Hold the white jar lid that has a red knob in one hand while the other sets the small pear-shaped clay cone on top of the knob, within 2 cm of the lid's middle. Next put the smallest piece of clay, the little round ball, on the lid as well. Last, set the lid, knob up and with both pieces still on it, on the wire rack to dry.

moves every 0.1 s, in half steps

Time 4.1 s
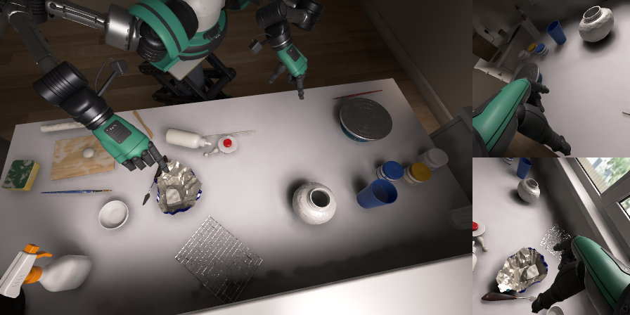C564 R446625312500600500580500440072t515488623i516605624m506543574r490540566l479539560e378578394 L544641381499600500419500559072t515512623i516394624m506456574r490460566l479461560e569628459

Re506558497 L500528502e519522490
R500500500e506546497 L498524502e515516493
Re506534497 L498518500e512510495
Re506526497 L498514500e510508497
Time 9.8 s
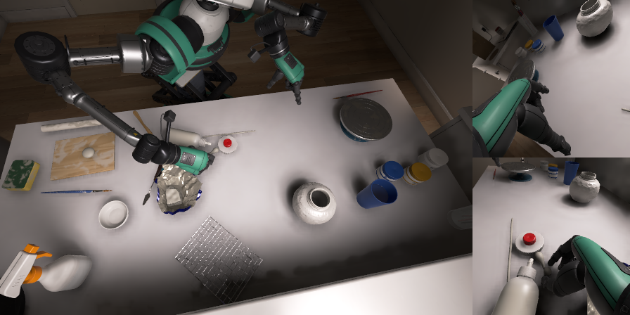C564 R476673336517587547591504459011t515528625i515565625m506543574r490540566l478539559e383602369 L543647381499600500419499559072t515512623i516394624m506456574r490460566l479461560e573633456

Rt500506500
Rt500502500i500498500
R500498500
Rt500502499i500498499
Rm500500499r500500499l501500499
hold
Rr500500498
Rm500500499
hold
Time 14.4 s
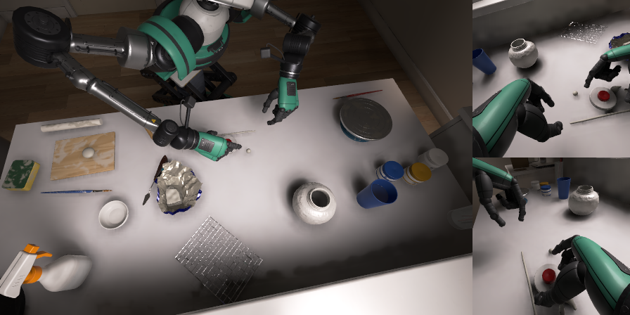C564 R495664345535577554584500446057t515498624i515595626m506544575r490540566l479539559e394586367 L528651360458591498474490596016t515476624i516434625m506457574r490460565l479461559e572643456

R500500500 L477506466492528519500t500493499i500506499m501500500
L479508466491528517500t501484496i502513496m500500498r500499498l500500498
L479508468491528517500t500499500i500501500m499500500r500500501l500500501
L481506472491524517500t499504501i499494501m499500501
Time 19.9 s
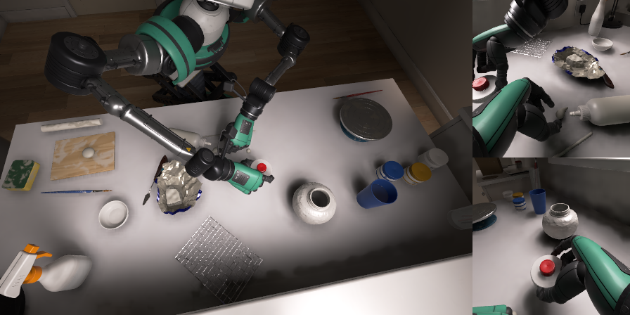C564 R521660316541577549576501435043t515508625i515587625m506545562r490543556l478541551e418586347 L488666342443582506504496600015t515474624i515433625m506456575r490460566l478461560e557643438

L461516489e493468485
R500500500500502498500 L484506495e497482494
R500500502
L500498500
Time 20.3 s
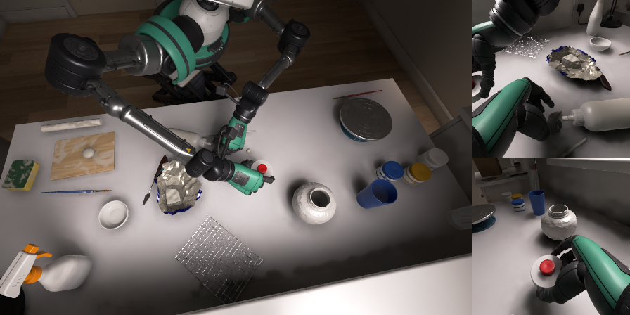C564 R521660316542576548575500434043t515508625i515587625m506546562r490543556l478541551e418587346 L485667341443582505504496600015t515474624i515433625m506456575r490460566l478461560e556638436

hold
hold
hold
L500500502498494502500t500496500i500504500e506492503
L502500502498484504500e515476509
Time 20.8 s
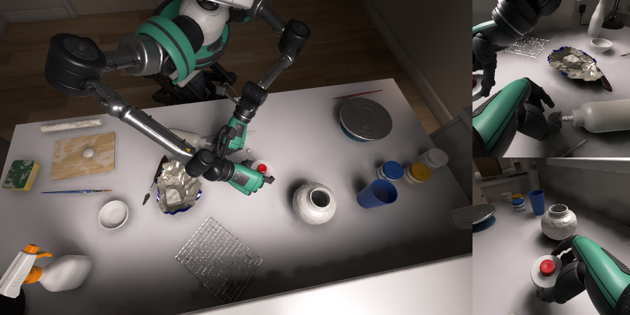C564 R521660316542576548575500434043t515508625i515587625m506546562r490543556l478541551e417587346 L485667341442582503500497600012t515473624i515434625m506457574r490460566l478461560e557638437

L502500502500482504500t500496500
L502502502500488502500t500496500i500504500
L502502500i500504500
L502502500t500497500i500504500
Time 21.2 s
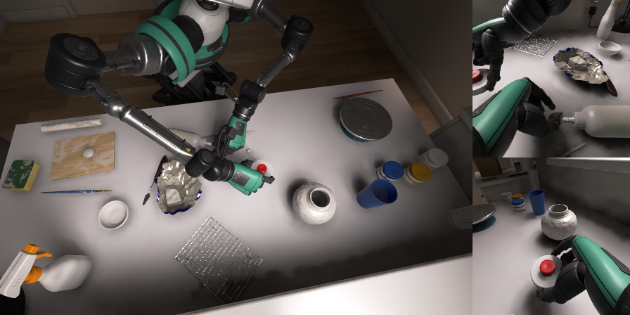C564 R521660316542576548575500434043t515508625i515587625m506546562r490543556l478541551e417587346 L485668341441581498493497600005t515468624i516439625m506457574r490460566l478461560e559635438

L500502500t500497500i500504500
Lt500497500i500504500e500494498
L500504502t500497500
L500506502t500501500i500501500
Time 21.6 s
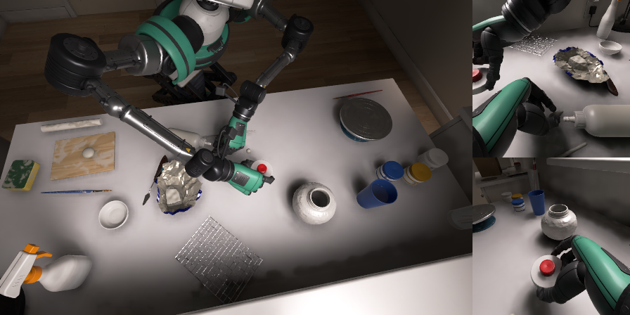C564 R521660316542576548575500434043t515508625i515587625m506546562r490543556l478541551e417587346 L485669341441581499493497600000t515465624i516443625m506457574r490460566l478461560e559635438

L500506500t500494498i501507498m500500499r500500499l501500499
L498504500t500499500i500501500m501500500l501500500
L498506500t501496499i501505499m500500499l500500499
L500506500t501489496i502511495m500500497r500500497l500500498
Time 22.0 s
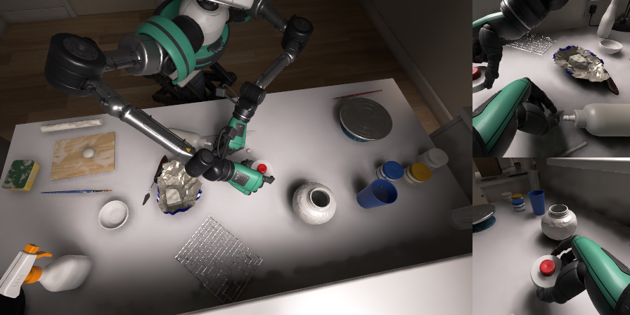C564 R521660316542577548575500434043t515508625i515587625m506546562r490543556l478541551e417587346 L485670341441581498493497600000t515463624i517447625m506457574r490460566l479461559e559636438

L500508500t502481493i503518492
L500508500t502483494i503515493m500500497r500500497l501499497
L500510500m500500497r500500497
L500510500t501489496i498509496m500500497l501499498
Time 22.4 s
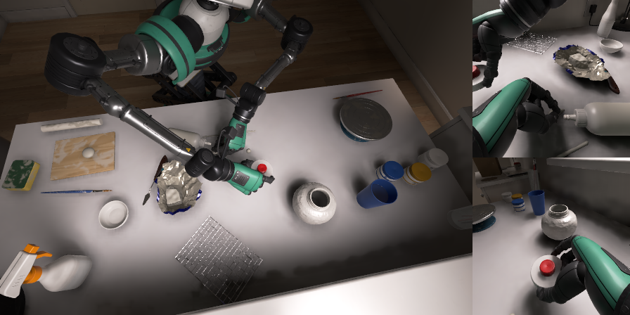C564 R521660316542577548575500434043t515508625i515587625m506546562r490543556l478541551e417587346 L485670341441581498493497600000t516457622i524453623m506456570r490460562l479460556e559636438

L500500500t501492497i495505497m500500497r500500497l500500498
Lt500506502i493492502m500500505r500500505l500501504
Lt502500501i497500500m500500505r500500504l500501504
Lt503494499i500506498m500500501r500499501l500500501
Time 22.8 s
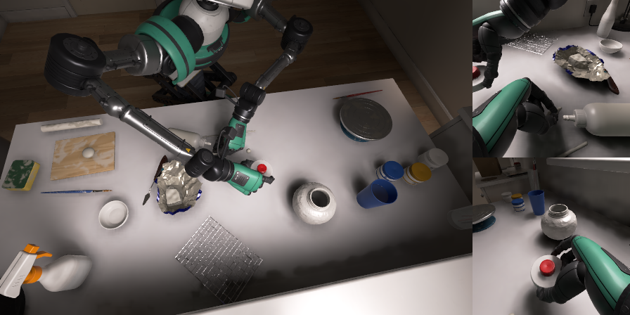C564 R521660316542576548575500434043t515508625i515587625m506546562r490543556l478541551e417587346 L485670341441581498493497600000t514460623i517449624m506457573r490460565l479461559e559636438

Lt503489496i501510496m500500497r500500497l501500497
Lt502489496i501510496r500500497l501500497
L500500500t502492497i501507497m500500497r500500497l501499498
L500492500t502496499i501503499m500500497r500500497l500499498
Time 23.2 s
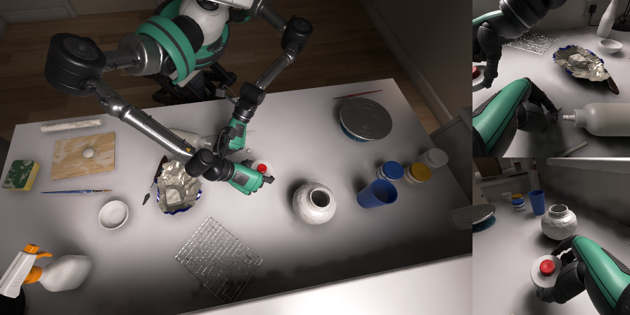C564 R521660316542577548575500434043t515508625i515587625m506546562r490543556l478541551e417587346 L485670341441581499493497600000t514459623i517450624m506457568r490459561l479460555e559636438

L502480500t502497499i500502499r500500498l500500498
L500480500t502500500i500499500m500500499l501500499
L500490502t502507501i499491501m500501503r500500502l501501502
Lt501513501i498485501m500500505r499499505l500501504
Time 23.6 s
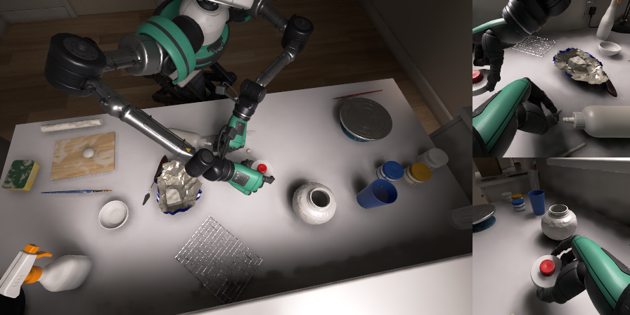C564 R521660316542577548575500434043t515508625i515587625m506546562r490543556l478541551e417587346 L485667341441581499493497600000t515463624i517445624m506457569r490460561l479461555e559635438

Lt500513501i498485501m500500504
Lm500500502r500499503
Lt500504500m500500502r500500502l500500502
Lm500500502
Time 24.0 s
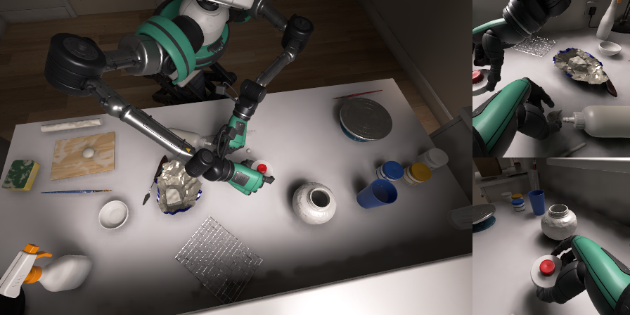C564 R521660316542577548575500434043t515508625i515587625m506546562r490543556l478541551e417587346 L485667341441581499493497600014t515474624i515432625m506457573r490459565l478461559e559635438

Lm500500502
Lr500501501
hold
Lm500499501
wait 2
L500502498500498500500
L502504496500494500500
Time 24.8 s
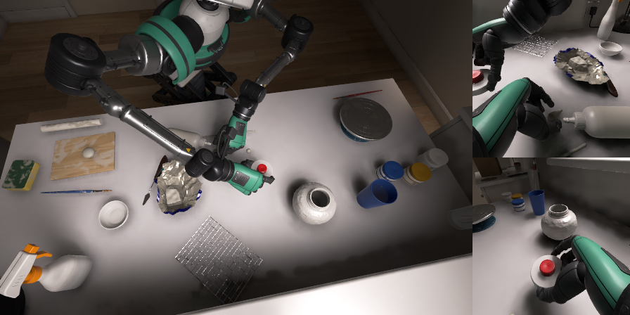C564 R521660316542577548575500434043t515508625i515587625m506546562r490543556l478541551e417587346 L485668341441581498492497600015t515474624i515432625m506456574r490460566l478461559e559635438

L504510496
L502516498
L500520500
L500518500
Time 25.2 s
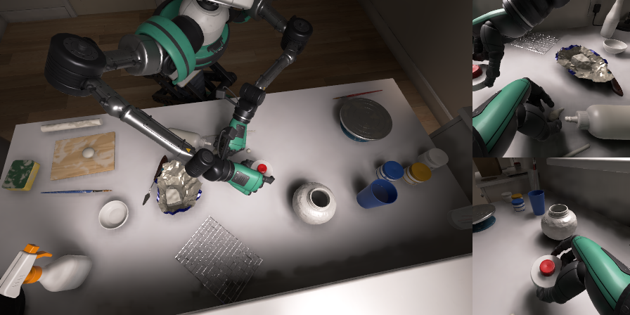C564 R521660316542577548575500434043t515508625i515587625m506546562r490543556l478541551e417587346 L486671340441581497490496599015t515474624i515432625m506456574r490460566l478461559e558636438

L500510500
hold
L500500502
Lt500496500i500504500
Lt500495500
